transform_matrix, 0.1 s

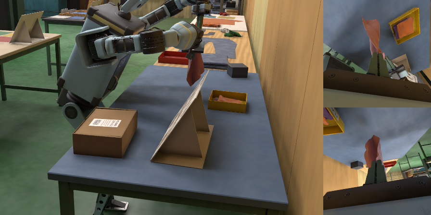R 473 5 242, -8 71 -70, -99 -11 0, 2. L 489 164 375, -2 -27 -96, 70 -69 18, 2. Base. Camera 646 -1947 662, -15 93 -34, 98 18 3
right matrix: 0.072 -0.994 -0.078 0.473 -0.698 -0.106 0.709 0.005 -0.713 0.003 -0.701 0.242; gripper: 0.002
left matrix: 0.718 0.696 -0.015 0.489 0.667 -0.694 -0.271 0.164 -0.199 0.185 -0.962 0.375; gripper: 0.002
base: 0.000 0.000 0.000

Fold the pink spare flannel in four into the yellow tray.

right matrix: 0.063 -0.996 -0.062 0.476 -0.750 -0.088 0.656 -0.009 -0.659 0.006 -0.752 0.247; gripper: 0.000
left matrix: 0.648 0.761 -0.014 0.490 0.726 -0.624 -0.289 0.158 -0.229 0.177 -0.957 0.369; gripper: 0.005
